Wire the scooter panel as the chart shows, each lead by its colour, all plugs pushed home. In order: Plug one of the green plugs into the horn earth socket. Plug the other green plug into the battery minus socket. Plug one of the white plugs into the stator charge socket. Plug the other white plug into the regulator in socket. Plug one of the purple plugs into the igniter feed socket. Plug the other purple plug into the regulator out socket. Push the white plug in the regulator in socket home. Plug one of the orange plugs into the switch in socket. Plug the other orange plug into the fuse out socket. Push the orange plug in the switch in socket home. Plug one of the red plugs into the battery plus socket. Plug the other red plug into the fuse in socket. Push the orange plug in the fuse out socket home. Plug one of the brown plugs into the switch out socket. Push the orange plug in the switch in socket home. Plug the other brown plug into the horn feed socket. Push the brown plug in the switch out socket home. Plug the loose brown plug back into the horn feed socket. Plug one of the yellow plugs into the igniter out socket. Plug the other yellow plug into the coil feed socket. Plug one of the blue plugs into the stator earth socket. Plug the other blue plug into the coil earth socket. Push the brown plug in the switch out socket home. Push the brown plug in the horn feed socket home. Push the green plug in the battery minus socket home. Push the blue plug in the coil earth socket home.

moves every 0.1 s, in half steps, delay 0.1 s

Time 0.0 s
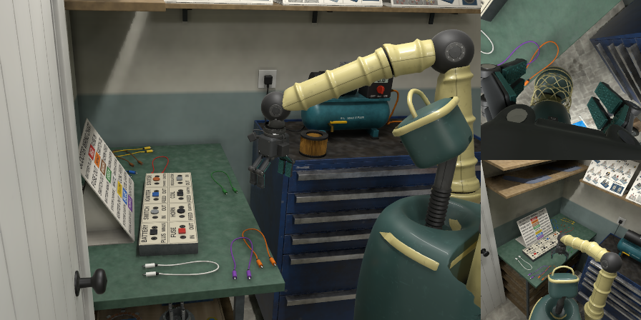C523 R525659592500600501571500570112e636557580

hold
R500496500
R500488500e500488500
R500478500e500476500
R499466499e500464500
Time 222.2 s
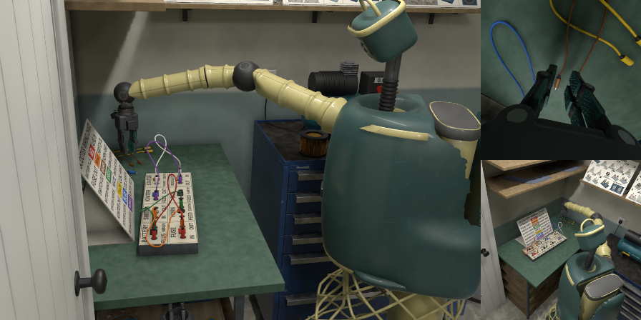C523 R386688719500600500578500562026e505609716

R501516499
R501530499
R501542499
R499544499e500526503
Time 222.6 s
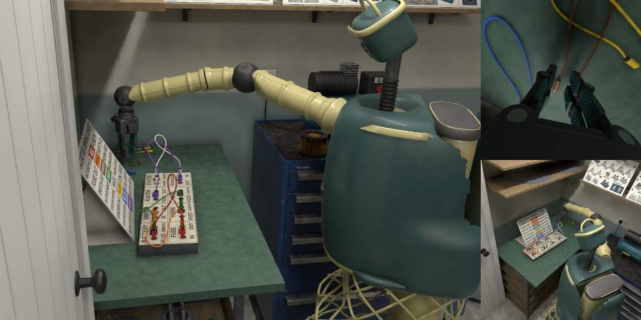C523 R387694719500600500578500563026e504612716

R499538499
R501526499
R501514499
R501506499
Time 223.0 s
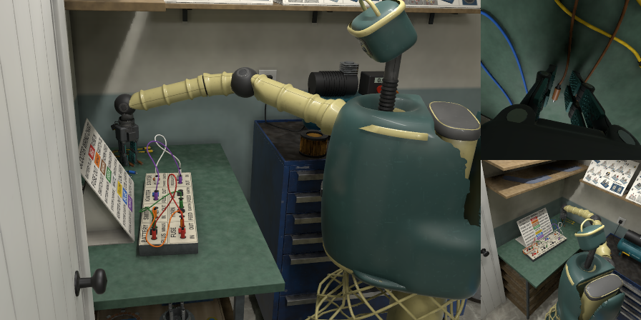C523 R386701719500600500578500563026e503615716

hold
R500500500500500500482
hold
hold
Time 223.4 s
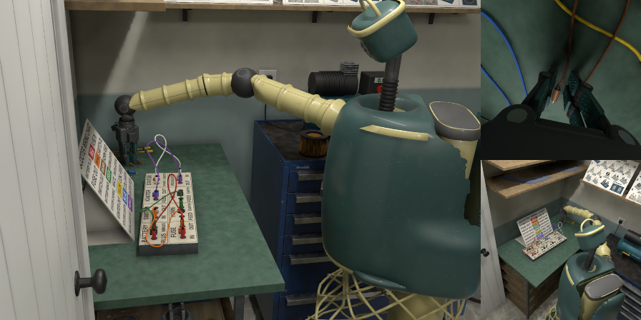C523 R386701719500600500578500563011e503616716

hold
R501496499
R501484499500500500496
R501468499501500501504
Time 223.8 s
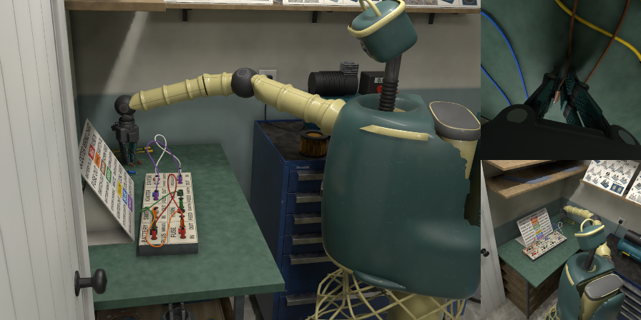C523 R386700719500600500578500563011e504615716

R500446497
R500432497500500500500
R500440500e503480500
R500462500
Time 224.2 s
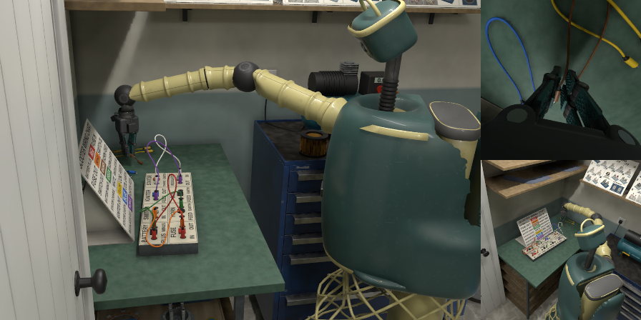C523 R386688719499600500578500563011e505609716

R500486500
hold
R500498497
hold
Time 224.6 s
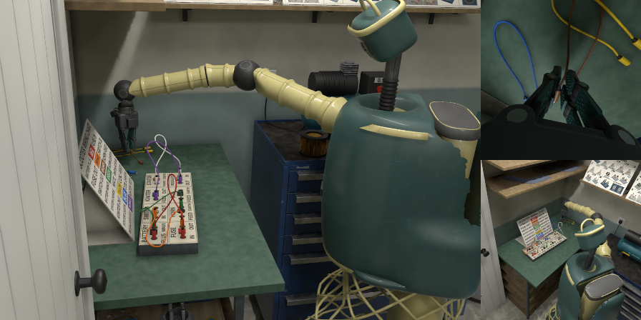C523 R386686719500600500578500563011e505608716

hold
hold
R501488501
R501470504
R503446511504500504500
